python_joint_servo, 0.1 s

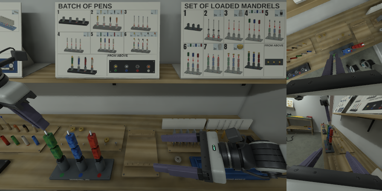R joints 114 52 -143 121 -131 -19 30, 422 -35 1000, 23 91 -34, 97 -24 0, 100. L joints 131 75 -111 114 100 -89 27, 435 353 1080, 27 -6 -96, -20 -98 0, 10. Torso joints 374. Base. Head 4 31. Camera 160 6 1367, 85 6 -52, 7 -100 0
right.servo_j([1.994, 0.909, -2.501, 2.119, -2.279, -0.340, 0.530])
right.gripper.move(0.100)
left.servo_j([2.282, 1.316, -1.935, 1.998, 1.738, -1.547, 0.472])
left.gripper.move(0.010)
torso.move(0.374)
base.move(0.000, 0.000, 0.000)
head.move(0.072, 0.542)

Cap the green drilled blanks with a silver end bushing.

left.servo_j([2.267, 1.324, -1.941, 2.009, 1.723, -1.529, 0.475])
left.gripper.move(0.000)
